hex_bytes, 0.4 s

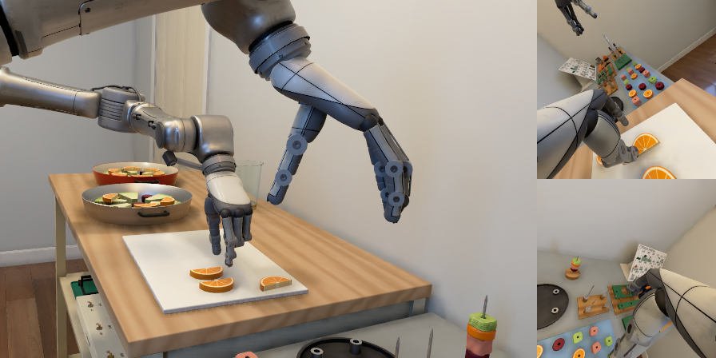R 77 112 505, 0 100 0, 96 0 -27, 104, tips 9 -10 133, 25 112 135, 7 113 135, -11 113 131. L -65 305 848, 0 100 0, -50 0 86, 25, tips 14 -22 134, 16 -80 136, 7 -47 80, -11 -44 71. Base. Camera 385, 1 19 98, 100 -7 0

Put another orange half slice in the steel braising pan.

80080080080080080000080080080080080080080080080080080080080F808A27800814803C3E7FA7F07FF801812801800800800800800800800800800
